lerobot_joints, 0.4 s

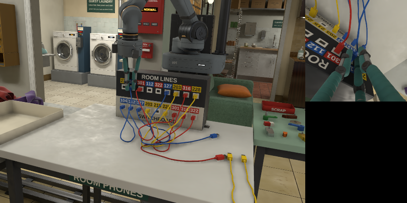R joints -23 64 27 121 -21 42 57, 407 -153 156, -12 -4 -99, 98 -18 -11, 18. Torso joints 852. Base. Camera 1434 292 396, -92 -30 -26, -32 94 5
{"j1.pos": -23.5, "j2.pos": 64.2, "j3.pos": 26.9, "j4.pos": 121.4, "j5.pos": -21.1, "j6.pos": 41.6, "j7.pos": 57.1, "grip.pos": 14, "t1.pos": 851.6, "forward.pos": 0.0, "left.pos": 0.0, "turn_left.pos": 0.0}

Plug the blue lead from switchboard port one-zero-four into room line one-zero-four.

{"j1.pos": -23.5, "j2.pos": 64.2, "j3.pos": 26.9, "j4.pos": 121.4, "j5.pos": -21.1, "j6.pos": 41.6, "j7.pos": 57.1, "grip.pos": 22, "t1.pos": 851.5, "forward.pos": 0.0, "left.pos": 0.1, "turn_left.pos": 0.0}
